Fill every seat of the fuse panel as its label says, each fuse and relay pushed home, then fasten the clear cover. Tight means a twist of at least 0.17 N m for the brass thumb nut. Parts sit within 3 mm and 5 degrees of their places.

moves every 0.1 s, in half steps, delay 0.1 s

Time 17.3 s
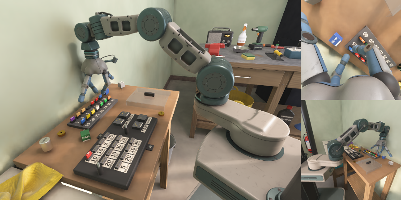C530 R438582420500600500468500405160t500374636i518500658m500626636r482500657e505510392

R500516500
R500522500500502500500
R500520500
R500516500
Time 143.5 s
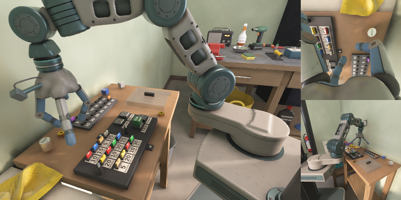C530 R434571346501600500460501592160t500374636i531500657m500627635r469500658e504499357

R423544477500534504500
R460538489500520504500
R485526496
hold
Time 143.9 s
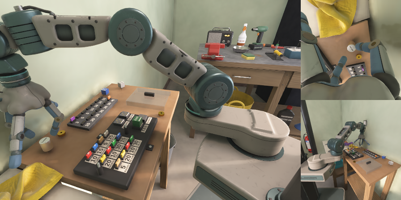C530 R417578341501600500486500599160t500374636i531500657m500627635r469500658e488511349

R500504502
hold
hold
hold
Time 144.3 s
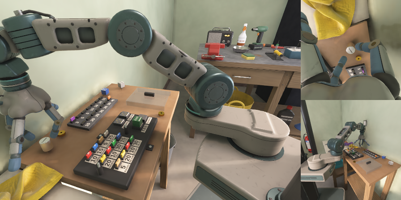C530 R416580341500600500486500599160t500374636i531500657m500627635r469500658e488511350

R500508498
R502516498
R502520498
R502520500
R500516502
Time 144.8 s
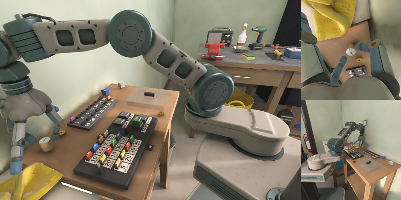C530 R417582340500600500486500599160t500374636i531500657m500627635r469500658e488511349

R500512502
hold
hold
hold
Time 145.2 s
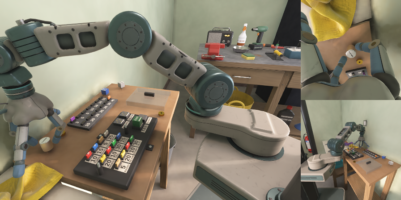C530 R417585340500600500486500599160t500374636i531500657m500627635r469500658e488512350

Ri492500501r508500501
Ri484500495r517500494
Ri484500494r518500493
Ri483500493r518500492
Ri482500491r518500491
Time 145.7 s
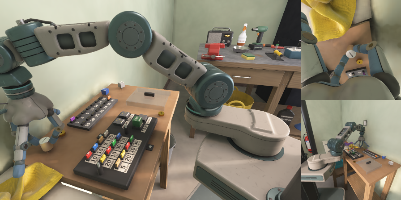C530 R417585340500600500486500599160t500374636i522500656m500627635r478500656e488512350

hold
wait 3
R500488500
R500472500
R506448501
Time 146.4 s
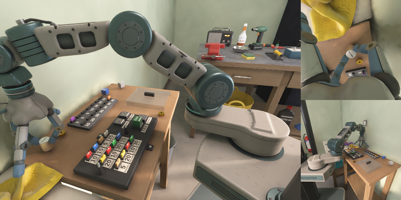C530 R417584340500600500486500599160t500374636i522500656m500627635r479500656e488512350

R517430506
R545422519500504500500
R574428533500506498500
R600448544500508498500
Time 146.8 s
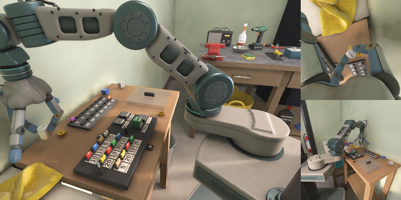C530 R421571342500600500487500599160t500374636i522500656m500627635r479500656e493506351

R612474547500508500500
R617490548500508500500e611446553
R619496550500510498500
R619500550500510498500
